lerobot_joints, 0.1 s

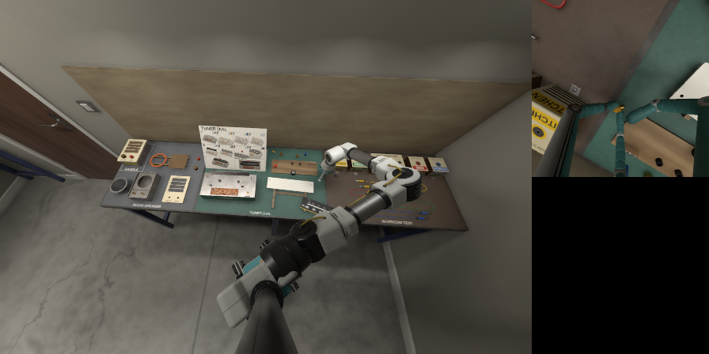R joints 43 106 -78 91 -88 49 118, 284 -688 26, 7 -16 -98, 62 78 -9, 14, tips 0 -11 200, 14 8 146, -11 7 200. Torso joints 436. Base. Head -35 62. Camera 31 -50 1080, 38 -26 -89, -57 -82 -1
{"j1.pos": 42.7, "j2.pos": 105.8, "j3.pos": -78.4, "j4.pos": 91.4, "j5.pos": -87.7, "j6.pos": 49.2, "j7.pos": 117.8, "grip.pos": 8, "thumb_x.pos": 0.0, "thumb_y.pos": -11.1, "thumb_z.pos": 200.0, "index_x.pos": 14.0, "index_y.pos": 8.2, "index_z.pos": 145.8, "middle_x.pos": -11.3, "middle_y.pos": 6.6, "middle_z.pos": 200.0, "t1.pos": 436.3, "forward.pos": 0.0, "left.pos": 0.0, "turn_left.pos": 0.0, "pan.pos": -34.7, "tilt.pos": 62.1}

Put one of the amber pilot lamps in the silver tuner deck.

{"j1.pos": 42.2, "j2.pos": 106.4, "j3.pos": -77.9, "j4.pos": 94.7, "j5.pos": -89.8, "j6.pos": 49.1, "j7.pos": 121.4, "grip.pos": 0, "thumb_x.pos": 0.0, "thumb_y.pos": -8.2, "thumb_z.pos": 198.9, "index_x.pos": 14.3, "index_y.pos": 8.4, "index_z.pos": 146.4, "middle_x.pos": -8.2, "middle_y.pos": 2.1, "middle_z.pos": 198.5, "t1.pos": 436.3, "forward.pos": 0.0, "left.pos": 0.0, "turn_left.pos": 0.0, "pan.pos": -34.6, "tilt.pos": 62.2}
